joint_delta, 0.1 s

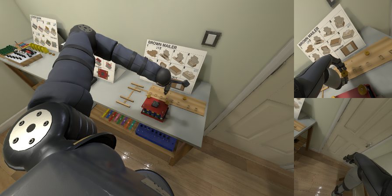R joints -9 65 54 127 79 -105 16, 358 -452 332, 0 0 -100, 100 0 0, 96, tips 15 -12 123, 21 106 124, 4 106 125, -13 107 122, -28 104 102. L joints 101 50 -122 115 44 -65 100, 546 244 128, 2 0 -100, -95 -31 -2, 18, tips 15 -31 124, 23 -64 125, 6 -65 125, -10 -42 56, -22 -41 51. Torso joints 738. Base. Head 38 50. Camera 111 47 624, 50 40 -77, 62 -78 0

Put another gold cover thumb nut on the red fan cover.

R499499499501499501500500 L488526507569494384616485t500488496i499507498m500506498r499499499l500499500 B500500500 E499500
